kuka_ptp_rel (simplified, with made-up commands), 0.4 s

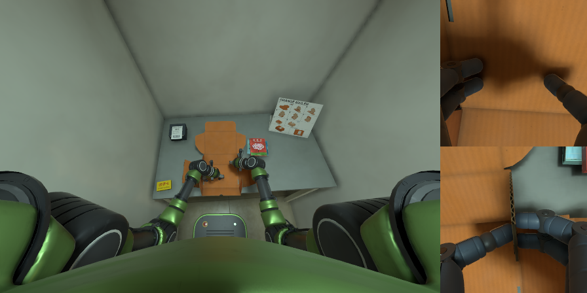R joints -6 -8 91 42 -60 72, 499 -121 841, 45 -3 -89, 0 -100 3, 0, tips 0 -6 129, 12 8 131, -12 8 129. L joints -19 -6 85 40 -68 96, 397 45 795, 3 0 -100, 0 -100 0, 66, tips 0 42 141, 12 -41 142, -12 -41 142. Torso joints 755. Base. Head 0 60. Camera 97 -1 1744, 50 0 -87, 0 -100 0

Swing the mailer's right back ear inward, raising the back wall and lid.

R: PTP_REL {A1 -4.15, A2 -3.20, A3 0.65, A4 -4.65, A5 5.93, A6 4.34}
R: SET_thumb({thumb_x 0.0, thumb_y -0.9, thumb_z 1.2})
L: GRIP(69.3)
